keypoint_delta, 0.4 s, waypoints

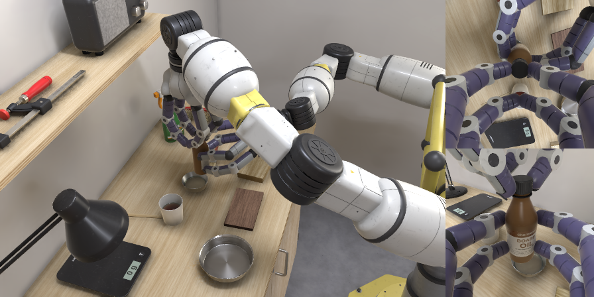R -96 881 1073, -93 24 -29, -30 1 95, 43, tips 30 -32 233, 29 37 234, -29 36 234, -29 -31 233. L -121 788 1049, 0 100 0, 82 0 -57, 21, tips 29 23 233, 29 -24 233, -29 -9 228, -29 9 228. Camera 1017, -3 62 78, 100 4 0

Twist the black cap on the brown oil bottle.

R500501500495500514505500486t500533486i500447474m500450478r500546479 L503498499490500510511500488t500466483i500550474m500533482r500467482
